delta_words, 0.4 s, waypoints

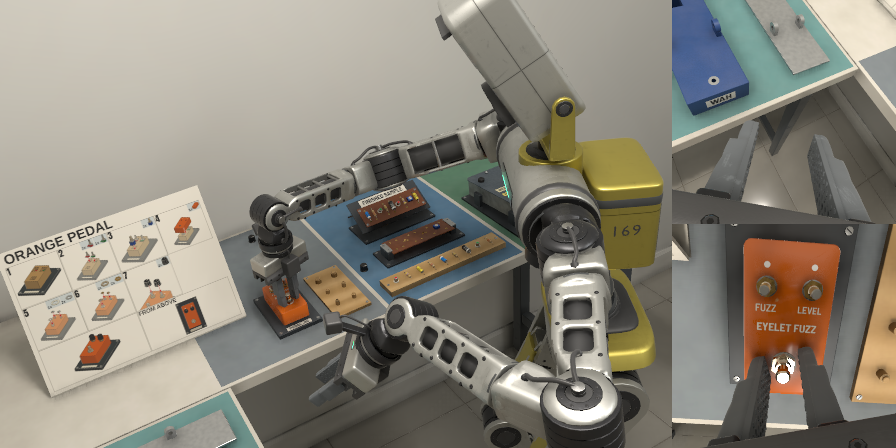R -227 923 1204, 0 100 0, 72 0 70, 23. L -135 820 830, -72 68 14, 19 0 98, 39. Base. Camera 982, -7 53 84, 99 14 0

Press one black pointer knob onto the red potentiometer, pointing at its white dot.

R left 5 up 36 away 13 tipaway 0 B500500500
